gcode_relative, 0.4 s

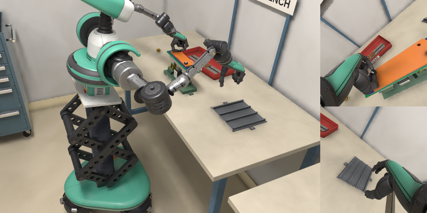R 490 -410 1074, 1 0 -100, 100 -1 1, 65, tips 15 6 125, 24 86 126, 6 87 125, -10 40 66, -21 39 59. L 490 66 1012, 1 0 -100, -100 2 -1, 7, tips 17 -31 106, 18 -61 108, 6 -44 65, -10 -42 58, -21 -41 53. Base. Camera -279 -1309 1750, 35 73 -58, 91 -41 2

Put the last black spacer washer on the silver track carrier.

T1 G91 G1 X0.0 Y0.0 Z0.0 A0.0 B0.0 C0.0 S65.6
T2 G91 G1 X-0.1 Y0.0 Z1.2 A0.0 B0.0 C0.0 S8.3
T2 M100 (thumb) 0.3 2.7 0.9
T2 M100 (index) -0.7 -5.3 1.9
